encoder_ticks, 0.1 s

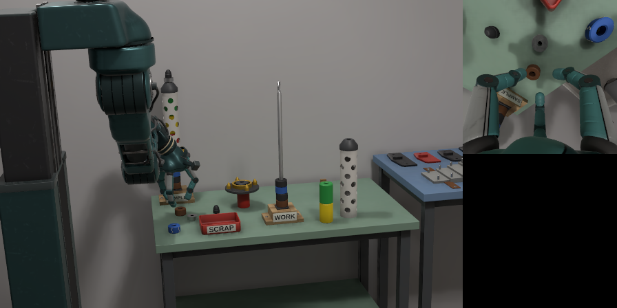R joints -87 41 65 -39 -88 -110, 184 545 60, 3 8 -100, -97 -22 -5, 51, tips 0 -35 152, 29 17 152, -29 17 152. Torso joints 572. Base. Camera 130 -1428 721, 11 96 -26, 99 -12 -4
1061,2511,2788,1600,1047,800,51,0,-35,152,29,17,152,-29,17,152,572,0,0,2048

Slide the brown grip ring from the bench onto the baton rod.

1062,2511,2780,1600,1054,804,52,0,-35,152,30,17,152,-29,17,152,572,0,0,2048
